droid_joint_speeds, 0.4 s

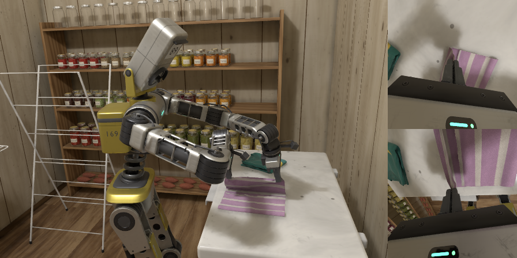R joints 74 34 -90 120 -114 66 -78, 368 -6 940, 15 38 -91, -22 -89 -40, 2. L joints 77 -13 -81 44 -125 90 41, 558 -54 943, 25 17 -95, -23 -94 -23, 3. Torso joints 458. Base. Camera 294 -1259 1535, -5 95 -30, 100 4 -4

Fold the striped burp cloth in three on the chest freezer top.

[0.01, -0.14, 0.00, -0.09, 0.02, 0.01, -0.04, 0.96, -0.01, 0.19, 0.01, 0.22, 0.01, 0.06, 0.12, 0.96, 0.000, 0.000, 0.000, -0.122]
